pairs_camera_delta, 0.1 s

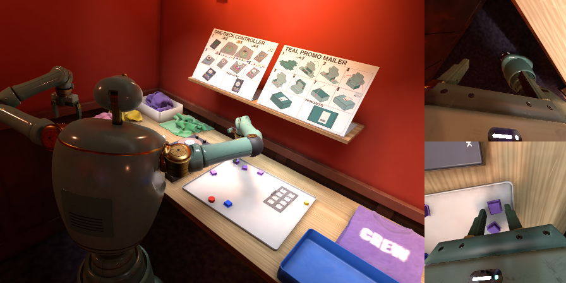R 137 91 1483, -11 86 49, 57 -35 74, 40. L -712 -119 1331, -12 87 49, 98 19 -10, 110. Base. Camera 826, 11 -86 -49

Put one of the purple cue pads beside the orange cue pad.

R: position x=-2 y=+8 z=+5 rotation rx=+0.1 ry=+0.0 rz=+0.0 | L: position x=+0 y=+0 z=+0 | base forward=+0 left=+0 turn_left=+0.0
